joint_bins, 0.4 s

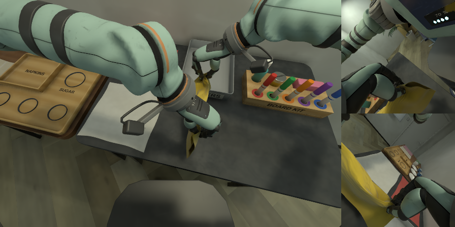R joints 96 70 -71 117 118 -59 7, 472 -86 164, 4 2 -100, 26 97 3, 1, tips 14 21 104, 17 33 102, 4 36 104. L joints 108 45 -73 130 111 -54 18, 294 -64 172, 2 -5 -100, 25 97 -4, 0, tips 12 -34 103, 17 -46 105, 4 -45 104. Torso joints 171. Base. Head 0 49. Camera 182 -1 467, 48 0 -88, 0 -100 0

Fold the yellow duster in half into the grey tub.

129 128 128 128 129 127 128 0 128 128 128 128 128 128 128 128 128 129 128 129 127 130 127 127 0 128 128 128 128 128 128 128 128 128 128 128 128 128 128 128
